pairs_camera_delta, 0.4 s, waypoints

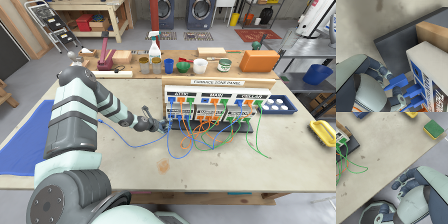R 496 142 311, -78 19 60, 63 25 74, 19, tips 14 17 91, 14 61 92, 5 36 62, -8 34 56. L 26 55 755, 89 -30 33, 5 -67 -74, 3, tips 14 -27 91, 15 -48 93, 5 -38 52, -9 -37 46. Base. Head 31 49. Camera 677, 0 -66 -75

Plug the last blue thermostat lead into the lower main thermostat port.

R: position x=+0 y=+0 z=+0 grip=+1 thumb thumb_x=+0 thumb_y=+0 thumb_z=+0 middle middle_x=+0 middle_y=+0 middle_z=-1 ring ring_x=+0 ring_y=+0 ring_z=-1 | L: position x=+0 y=-5 z=+4 rotation rx=+0.0 ry=+0.0 rz=-0.1 grip=-3 thumb thumb_x=+1 thumb_y=-9 thumb_z=-4 index index_x=+1 index_y=+9 index_z=-5 middle middle_x=+0 middle_y=+0 middle_z=+1 ring ring_x=+0 ring_y=+0 ring_z=+0 | base forward=+0 left=+0 turn_left=-0.1 | head pan=-0.1 tilt=+0.0
